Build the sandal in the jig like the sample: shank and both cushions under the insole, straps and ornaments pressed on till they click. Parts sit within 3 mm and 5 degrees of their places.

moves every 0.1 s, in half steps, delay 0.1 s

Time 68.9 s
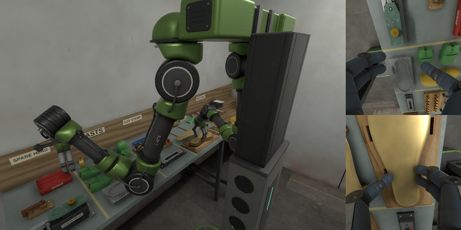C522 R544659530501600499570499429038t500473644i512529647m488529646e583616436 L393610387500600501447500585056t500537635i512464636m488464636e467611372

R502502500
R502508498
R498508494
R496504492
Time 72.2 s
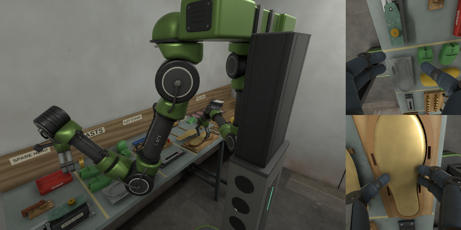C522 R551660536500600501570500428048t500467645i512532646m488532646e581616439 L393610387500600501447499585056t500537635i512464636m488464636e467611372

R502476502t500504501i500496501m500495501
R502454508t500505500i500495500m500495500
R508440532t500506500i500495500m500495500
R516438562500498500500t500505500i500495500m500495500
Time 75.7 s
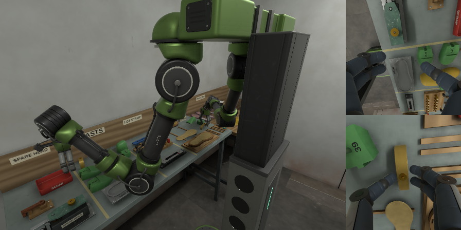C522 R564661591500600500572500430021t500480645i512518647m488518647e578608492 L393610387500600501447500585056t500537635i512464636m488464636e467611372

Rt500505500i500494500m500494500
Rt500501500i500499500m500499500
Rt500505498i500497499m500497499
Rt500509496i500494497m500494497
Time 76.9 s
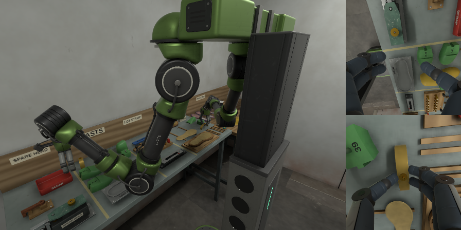C522 R564661591500600500572500430015t500483645i512516646m488516646e578608492 L393610387500600501447500585056t500537635i512464636m488464636e467611372

R502458500500484500500
R502436498500470500500
R502428492500456500500
R500432486500442500500
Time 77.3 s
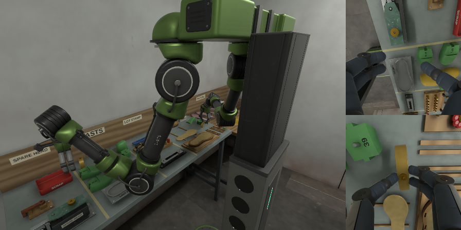C522 R564652590500600500582500442015t500483645i512516646m488516646e579607494 L393610387500600501447500585056t500537635i512464636m488464636e467611372

R498444482498432500500
R496460482496424500500
R496472488496422502500
R492480504494420502500
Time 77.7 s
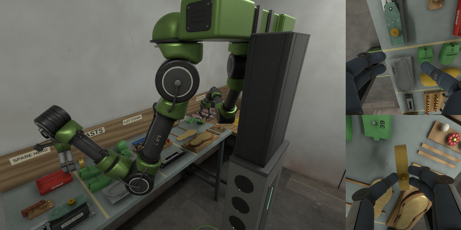C522 R564644588501600499599499483015t500483645i512516646m488516646e579604500 L393610387500600501447500585056t500537635i512464636m488464636e467611372

R488482524494422504500
R482482556498422502500
R477484580502422502500
R477486588506422500500
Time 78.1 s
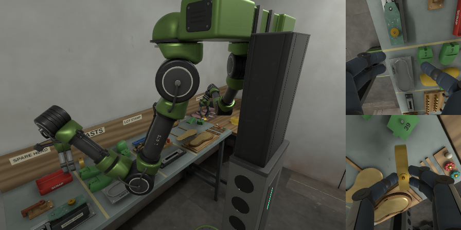C522 R561641596500600498595501531015t500483645i512516646m488516646e578591516 L393610388500600501447500585056t500537635i512464636m488464636e467611372

R479486580510422498500
R484488560512422494500
R492488544516422494500
R498492530516422492500
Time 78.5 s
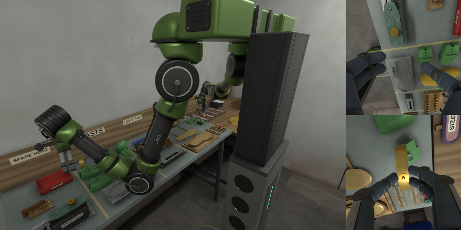C522 R558639609502600505570495571015t500483645i512516646m488516646e574570533 L393609388500600501447500585056t500537635i512464636m488464636e467611372

R502494522516422492500
R504494516514422492500
R504496512514420494500
R504496508510420494500
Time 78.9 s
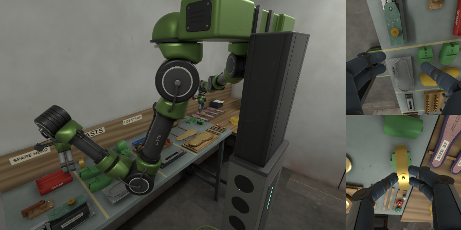C522 R558639613502599515529485595015t500483645i512516646m488516646e571559538 L393610388500600501447500585056t500537635i512464636m488464636e467611372

R504498504508420494500
R504494502506422494500
R504496496502422494500
R504494494500422492500
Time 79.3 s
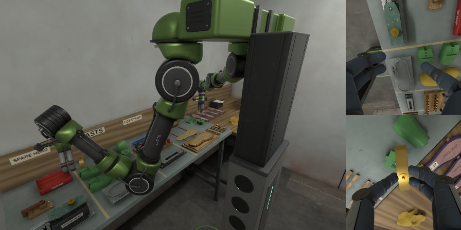C522 R559639615497598518481481596015t500483645i512516646m488516646e568558538 L393610388500600501447500585056t500537635i512464636m488464636e467611372

R506494490496420492500
R506496486494420492500
R506496482490422490500
R506498476490422488500
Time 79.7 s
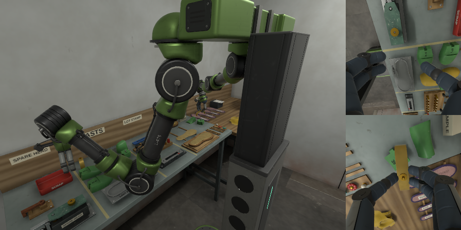C522 R560638613494599513437486576015t500483645i512516646m488516646e565563536 L393610388500600501447500585056t500537635i512464636m488464636e467611372

R506498472488422488500
R502498462488422488500
R500498450488424488500
R495500428490424490500
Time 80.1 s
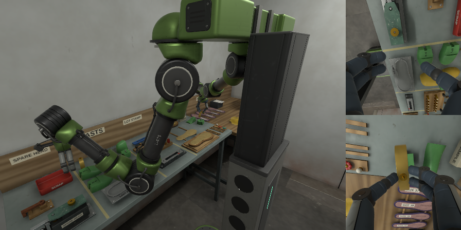C522 R560638608497600503408496539015t500483645i512516646m488516646e563576528 L393610388500600501447500585056t500537635i512464636m488464636e467611372

R491500406494424490500
R491500380496430494500
R491500358500438496500
R495502344500448498500
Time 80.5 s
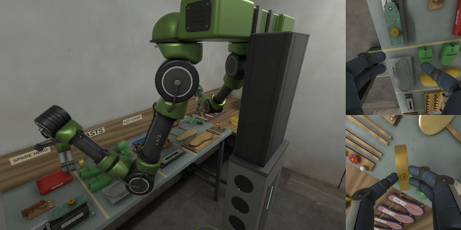C522 R559638589501600500400501497015t500483645i512516646m488516646e563598506 L393610388500600500447500585056t500537635i512464636m488464636e467611372

R497504338502454500500
R499506338500460500500
R501508340498464502500
R497514354496458502500
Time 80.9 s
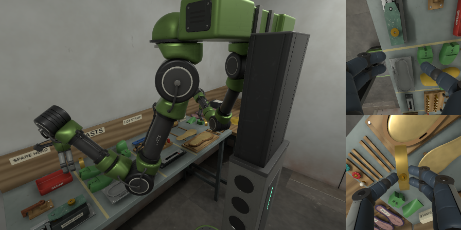C522 R558639561501600502404502471015t500483645i512516646m488516646e569613478 L393610387500600501447500585056t500537635i512464636m488464636e467611372

R495522374496448504500
R493536412498442502500
R494546450498444502500
R496552478498454500500
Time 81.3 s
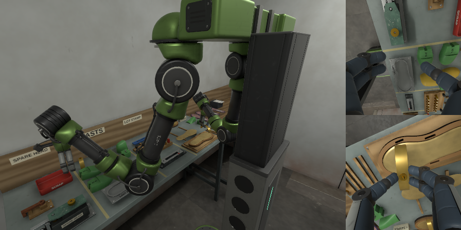C522 R557645543500600500419500442015t500483645i512516646m488516646e576617458 L393610387500600501447500585056t500537635i512464636m488464636e467611372

R498550492498464500500
R500536496500476500500
hold
hold
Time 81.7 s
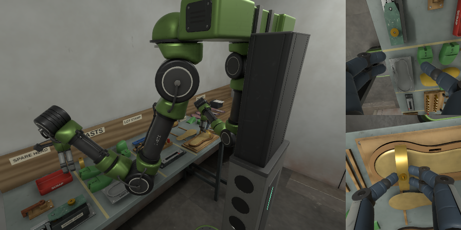C522 R557652542500600500430500429015t500483645i512516646m488516646e578617453 L393610388500600501447500585056t500537635i512464636m488464636e467611372

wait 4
R502500500
R504500500
hold
hold
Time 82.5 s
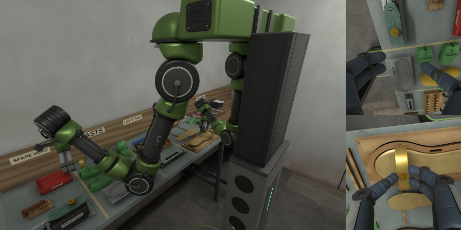C522 R557652542500600500430500429015t500483645i512516646m488516646e578617452 L393610387500600501447500585056t500537635i512464636m488464636e467611372

hold
R502502502498500502500
R500504502496500504500
R500504502
R502506502
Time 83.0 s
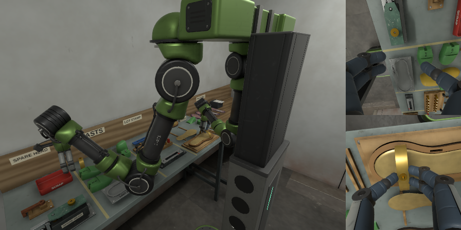C522 R557652542499600498430498429015t500483645i512516646m488516646e578617453 L393610387500600501447500585056t500537635i512464636m488464636e467611372

R502506500
R502506500
hold
R502502500
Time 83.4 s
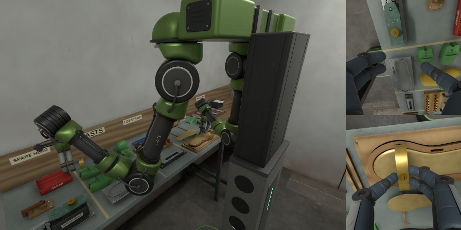C522 R557653542499600498430498429015t500483645i512516646m488516646e578617453 L393610387500600501447500585056t500537635i512464636m488464636e467611372

hold
hold
hold
R502504498
R502508498t500507498i500493498m500493498
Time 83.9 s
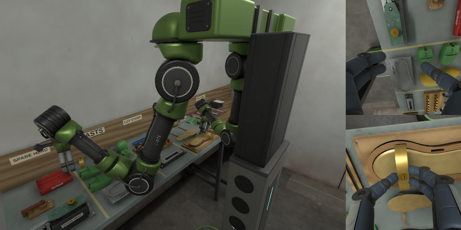C522 R557654542499600498430498429015t500483645i512516646m488516646e578617453 L393610387500600501447500585056t500537635i512464636m488464636e467611372

R502508500t500502499i500497499m500497499
R502504500t500499500i500501500m500501500
Rt500498500i500502500m500502500
Rt500497500i500504500m500504500
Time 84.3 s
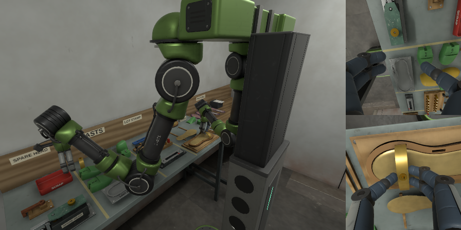C522 R557655542499600498430498429018t500482645i512517647m488517647e578617453 L393610387500600501447500585056t500537635i512464636m488464636e467611372

Rt500496500i500504500m500504500
Rt500494500i500506500m500506500
hold
hold
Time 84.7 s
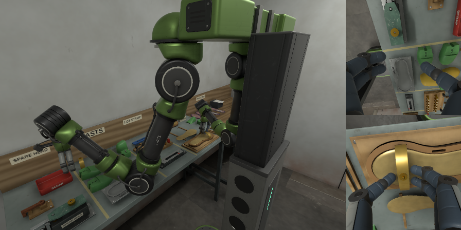C522 R557655542499600498430498429027t500477645i512522647m488522647e578617453 L393610387500600501447500585056t500537635i512464636m488464636e467611372

hold
R502498500
R502484500
R504470502502500500500
R514472512502500498500
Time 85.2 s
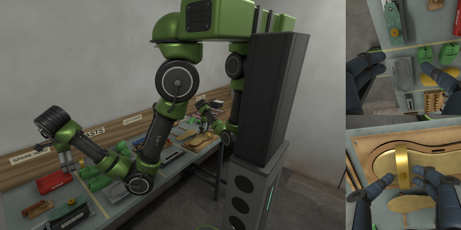C522 R557653542499600498430498429032t500475645i512524647m488524647e578617453 L393610387500600501447500585056t500537635i512464636m488464636e467611372

R526484522504500498500
R526496522
R520504516
R510510508
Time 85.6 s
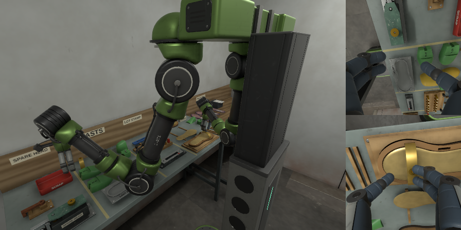C522 R561651546499600500430500429032t500475645i512524647m488524647e577617455 L393610387500600501447500585056t500537635i512464636m488464636e467611372

R506516502
R502522500
R502528498
R502532500
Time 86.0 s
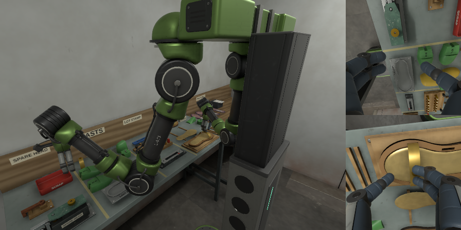C522 R561652546499600500430499429031t500475645i512523645m488524646e577617455 L393610387500600501447499585056t500537635i512464636m488464636e467611372

R504536502
R506538502i500502503 L504496506498500500500
Ri500502504 L504496506
Ri500502505m500502502
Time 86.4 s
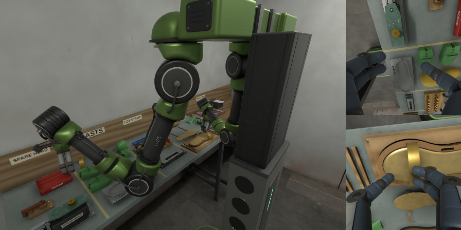C522 R561653546498600500430498428031t500475645i512523643m488523645e577617455 L393610386500600501447500585056t500537635i512464636m488464636e467611373

hold
Ri500503506
hold
Ri500503506m500502502 Lt500505504i500495504m500495504
Ri500503507m500502502 Lt500517510i500483510m500483510
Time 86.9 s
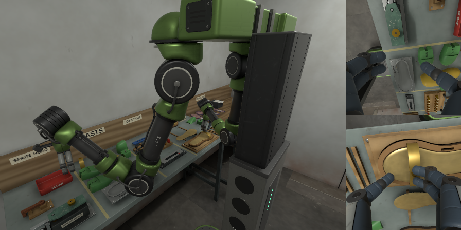C522 R561652546498600499430498428031t500475645i512524644m488524646e577617456 L393610386500600500447500585056t500537635i512464636m488464636e467611373

Lt500526511i500471511m500472511
Ri500503507m500502502 Lt500532507i500473508m500473508
Ri500504507 Lt500522502i500478502m500478502
Lt500513499
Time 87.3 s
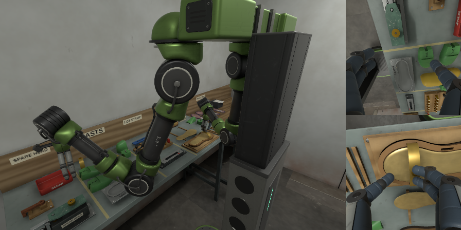C522 R561652546498600499430498428031t500475645i512523645m488523647e577617456 L393610386500600500447500585116t500567646i512434648m488434647e467611373

hold
hold
R504516500i500505506 L488498532t500496500i500504500m500504500
R504492500m500502500 L474498562t500488500i500512500m500512500
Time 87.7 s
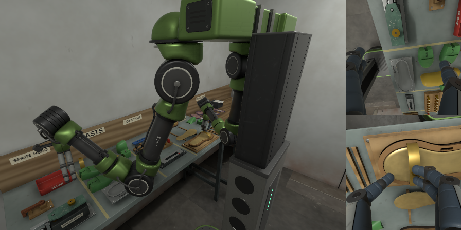C522 R561652546498600499430497429032t500475645i512523647m488525648e577617456 L393610387500600500447500585126t500574645i512427647m488427647e467611373

R504470500m500500499 L457498596502500502500t500488500
R502446500i500506503m500499499 L447498614t500489500i500510499m500510499
R500414496502498498500i500500498 L437498624504498502500t500489500i500509499m500510499
R502388496502496498500i500497496 L431498632t500488500i500510500m500511500
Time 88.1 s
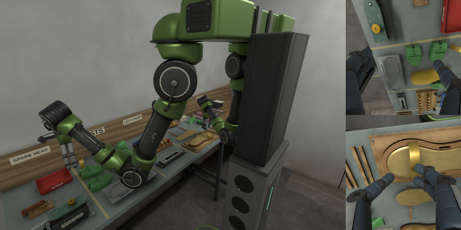C522 R561646547499600499430499429034t500475645i512528652m488524647e577617456 L385610404500600501447499585105t500561646i512440647m488439647e462609377

R502368500500494500500i500496495 L429500641504496504500t500489500i500511500m500512500
R502358510500492500500i500498497 L429502647t500498500i500502500m500502500
R500364526500492500500 L429508649504498504500t500495500i500505500m500505500
R500384542500494500500 L429512649504498504500t500501500i500499500m500501500
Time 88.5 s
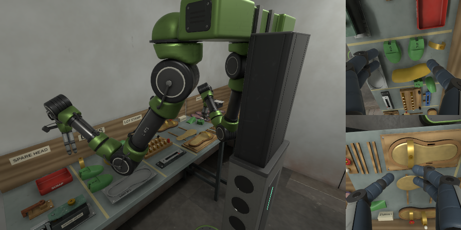C522 R561620548500600500433500426032t500475645i512524647m488524647e572615469 L370610432499600502446498584085t500552646i512449647m488449647e450600391

R500422554500496500500 L429526645506498506500t500496500i500503500m500504500
R500456556 L433542636506496506500t500498500i500503500
R502482538500498500500 L449576612i500502500
R502492518500498500500 L467606582504498504500t500494500i500504500m500505500
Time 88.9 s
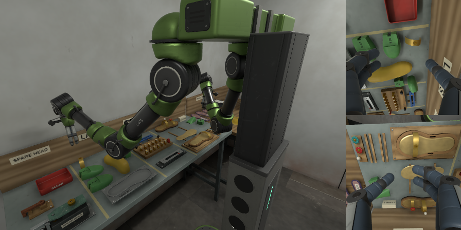C522 R561609558500600500435500424032t500475645i512524647m488524647e569611483 L358617457497600504444495583079t500548646i512452647m488453647e443591402

L480630548504498504500t500499500i500501500m500501500
L486636524t500501500i500501500
L490624510504498504500m500498500
L494602504
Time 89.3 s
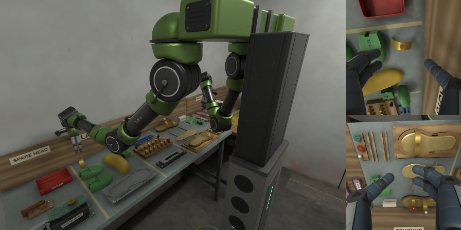C522 R561609558500600500435500424032t500475645i512524647m488524647e569611483 L355640464496600506444493582077t500548646i512453647m488454647e443590404

L498562500
L500528498
hold
hold
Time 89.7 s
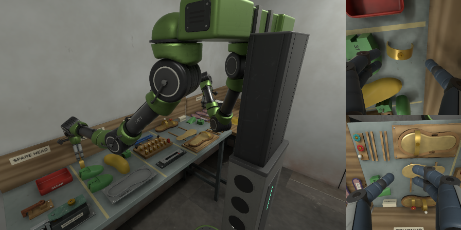C522 R561609558500600500435500424032t500475645i512524647m488524647e569611483 L354648464495600507443492582078t500548646i512453647m488453647e443590404

hold
hold
hold
R500500498
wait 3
L508520498
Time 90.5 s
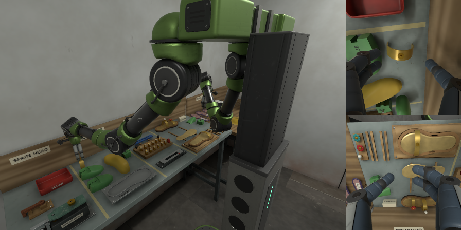C522 R561609558500600500435500424032t500475645i512524647m488524647e569611483 L354648464495600507443492582078t500548646i512453647m488453647e443590404

L510544500498500498500
L508566502496500496500
L500570504
L498562502
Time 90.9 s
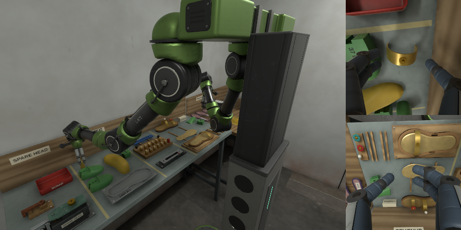C522 R561609558500600500435500424032t500475645i512524647m488524647e569611483 L355657465497600505443494582078t500548646i512453647m488453647e442588406

L500548500
L502526498
hold
hold
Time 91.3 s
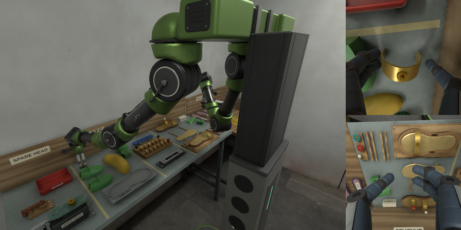C522 R561609558500600500435500424032t500475645i512524647m488524647e569611483 L355664465497600505443494582078t500548646i512453647m488453647e440586407

Lt500496500i500504500m500504500
Lm500505500
Lt500496500i500505500m500505500
Lt500495500i500505500m500505500
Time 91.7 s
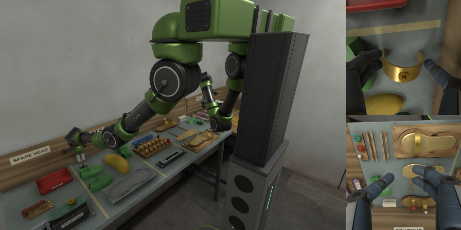C522 R561609558500600500435500424032t500475645i512524647m488524647e569611483 L355664465497600505443494582071t500545646i512456647m488457647e440586407

Li500505500m500505500
Lt500495500i500505500m500505500
L502498498t500499500i500501500m500501500
Lt500489498i500508499m500507499
Lt500478496i500516498m500516498
Lt500471493i500522496m500522496
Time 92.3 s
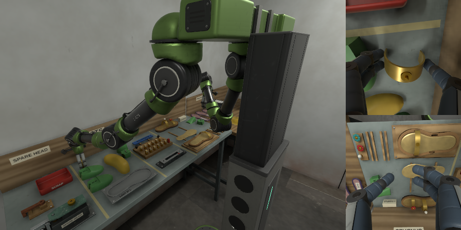C522 R561609558500600500435500424032t500475645i512524647m488524647e569611483 L355664465497600505443494582066t500542646i512459647m488460647e440586407

Li500522496m500522496
Lt500472493i500525495m500524495
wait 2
L504480498
L504458496
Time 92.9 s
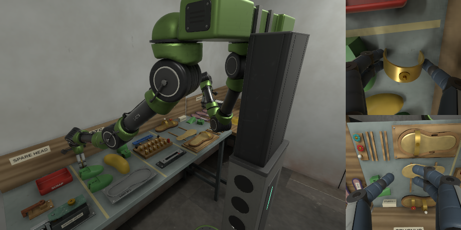C522 R561609558500600500435500424032t500475645i512524647m488524647e569611483 L355664465497600505443494582062t500540645i512460647m488460646e440586407

L508428494
L514408488500498500500
L526390478498494500500
L544386464498490498500
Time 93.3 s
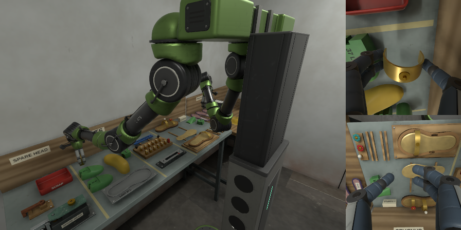C522 R561609558500600500435500424032t500475645i512524647m488524647e569611483 L356651464497600505443494582062t500540645i512460647m488460646e445592404

L572404439498488498500
L595432417500486498500
L615462403500484498500
L621478397500484498500
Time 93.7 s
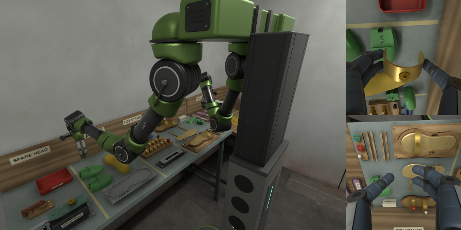C522 R561609558500600500435500424032t500475645i512524647m488524647e569611483 L369636453496600504437494577062t500540645i512460647m488460646e459604395

L621490399498486498500
L613496403498488498500
L599500415498490498500
L582500429
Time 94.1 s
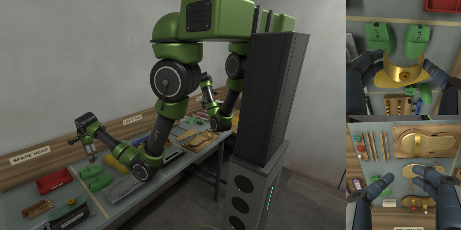C522 R561609558500600500435500424032t500475645i512524647m488524647e569611483 L389633436496600504430494572062t500540645i512460647m488460646e477613384

L554502456
hold
hold
L500500498
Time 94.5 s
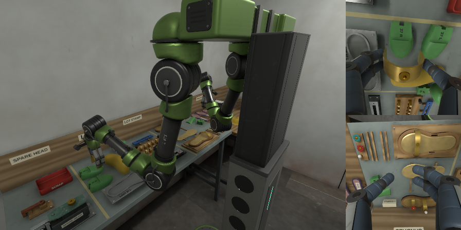C522 R561609558500600500435500424032t500475645i512524647m488524647e569611483 L398634428496600503429495570062t500540645i512460647m488460646e484615381

hold
hold
hold
hold
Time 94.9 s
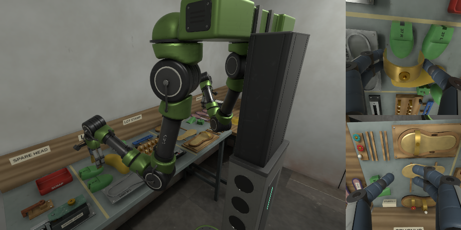C522 R561609558500600500435500424032t500475645i512524647m488524647e569611483 L398634428497600503429495570062t500540645i512460647m488460646e484615381

L500500496
hold
hold
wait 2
B499497500
